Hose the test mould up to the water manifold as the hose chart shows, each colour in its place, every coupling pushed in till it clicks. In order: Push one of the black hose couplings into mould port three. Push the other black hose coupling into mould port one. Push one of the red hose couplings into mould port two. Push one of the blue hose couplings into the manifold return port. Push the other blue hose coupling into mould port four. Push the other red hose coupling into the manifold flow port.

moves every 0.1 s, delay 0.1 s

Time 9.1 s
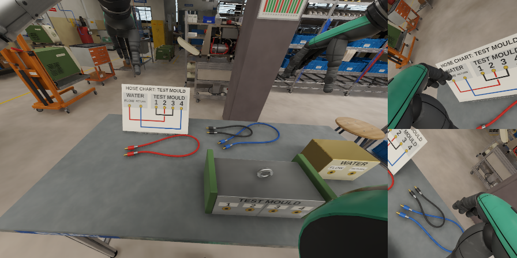C539 R579527341501600500465500594096t515488623i521606624m504606625r487607622l472604602e624537271 L458528361500600500535500406096t515512623i521394624m504394625r487393622l472396602e427520273

hold
Rm500498500
Ri498500500m500481499r500489501l500498501
Ri496500500m500456485r500458494l502476507
Ri495500500m502446462r502437467l506446496
Rm502461457r503452448l507440467
Ri498500500m502485471l505464455
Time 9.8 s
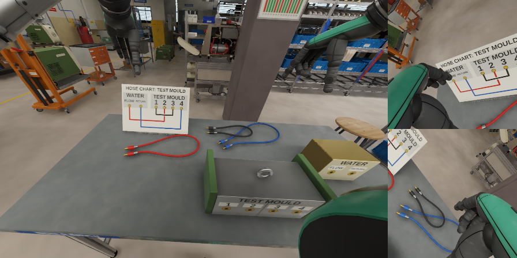C539 R579527341501600500465500594073t515488623i516604624m506547590r489542588l477547595e624537271 L458528361500600500535500406096t515512623i521394624m504394625r487393622l472396602e427520273

Rm501496488l501491467
Rm500499494l500501486
Ri500499500m500500496r500500495l500501495
R498504502500501501500t500506502i500494502l500501497
R495510506500501502500t500511501i500489501
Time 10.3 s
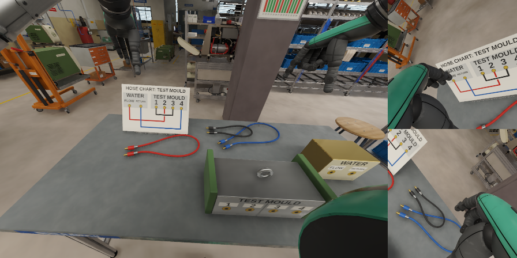C539 R579527341500600500466500594069t515489623i515603625m506544575r490540567l479539560e624537270 L458528361500600500535500406096t515512623i521394624m504394625r487393622l472396602e427520274

R490523514500503504500t500511501i500485498
R484536522501504506500t500510499i500489495
R480545527501505508500t500509495i500490488e501511496 Le501500500
R478548529501505508500t500511489i501489485
R477550530501505508500t500511484i501489489
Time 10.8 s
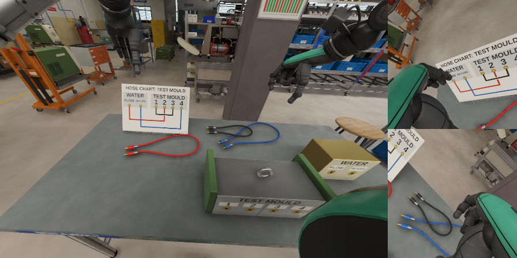C539 R570544352490600501472497596038t516509619i516580613m506544575r490540566l478539560e624540269 L458528360500600499535499406096t515512623i521394624m504394625r487393622l472396602e428520273

R477550530502506508500t501510487i501490495
R477551530502506509500t501511493i501491499
R477551530502506509500t501510497 L500499499
R477551530503506508500t500506499i500499499
R477551530503506508500t500504498i501494497m500500498r500501499l501500499
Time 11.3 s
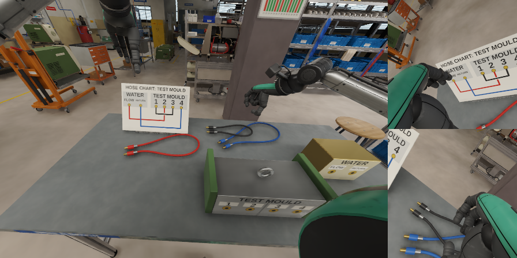C539 R558570368477597505483491598017t517524606i517568608m506544575r490540566l478539560e623540273 L458527360500600500535500406096t515512623i521394624m504394625r487393622l472396602e428520273

R477551530503505508500t500496500i500498500m500500499r500501500l501500500e490491523
R477551530503506508500t501501501
R477551529503506508500t501503501m500500501
R478552529503506508500
R482549525503505506500t500506497i501493497m500500499r500500499l500500499e473483537
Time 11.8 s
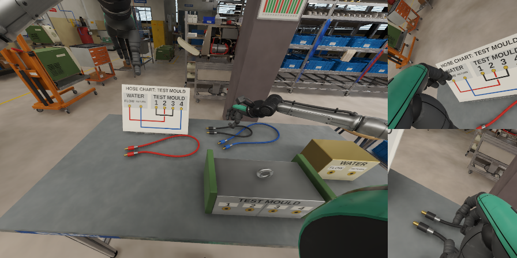C538 R547595383466593510492486599013t518526607i517566608m506544574r490541566l479539560e617537285 L458528361500600500535500406096t515512623i521394624m504394625r487393622l472396602e427520274

R486544518502504505500t501513495i503486494m500500497r500500497l500500497e470478535
R492531511t500499501i500501501m500500501r500499500l500500501e477489524
R496523503501501502500m500500502r500500501l500500501e488504513
R500511501501501501500e497507504
hold
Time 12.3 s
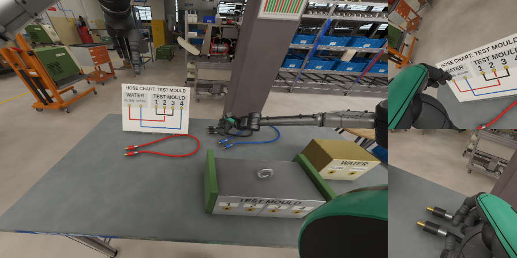C539 R541612389460591515498483598011t518528607i518565608m506543574r490540566l479539559e605532298 L458528361500600500535500406096t515512623i521394624m504394625r487393622l472396602e428520273

hold
hold
hold
hold
R494504504
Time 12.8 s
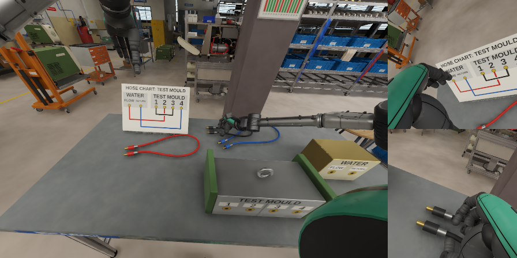C539 R541612390460591515498483598012t518528607i518565608m506544574r490540566l479539559e605533298 L458528361500600500535500406096t515512623i521394624m504394625r487393622l472396602e428520273

R488508507e486501513
R488513507e484501514
R493515504e486501511
R497515501500500500500e488498509
R500512500e491499506
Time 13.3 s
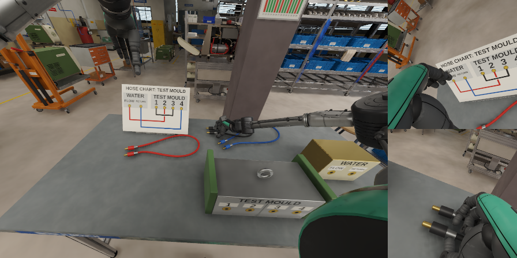C538 R537619393460590515498482598012t518528607i518565608m506544574r490540566l479539559e598533304 L458528361500600500535500406096t515512623i521394624m504394625r487393622l472396602e427520273

R501507500
R501505499499500499500
R500505500t498499501i499501500
hold
hold
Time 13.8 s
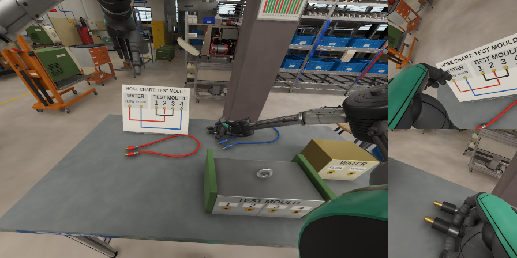C538 R537619393461591515498483598011t519529605i517566608m506544574r490540566l479539559e596531306 L458528361500600500535500406096t515512623i521394624m504394625r487393622l472396602e427520274

R501503499t497499502
R501501498t498500502i500498500
R500500499t499504501i501495500
R500501499i501495500
Ri500495500
